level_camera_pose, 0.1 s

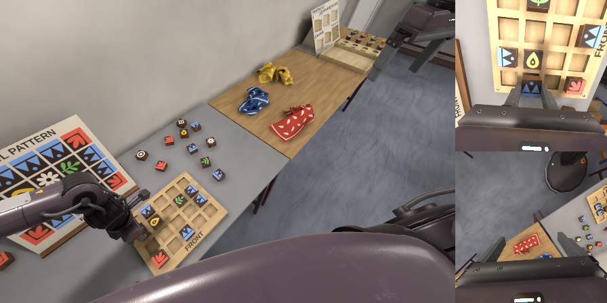R 382 233 395, 0 100 0, -96 0 -28, 110. L -295 651 144, 0 100 0, 72 0 -69, 39. Base. Camera 1515, 0 81 58, 100 0 0
R595558349500600500404500472110 L426663286500600500572500431039 B500500500

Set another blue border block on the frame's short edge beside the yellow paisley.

L426663286500600500572500431029
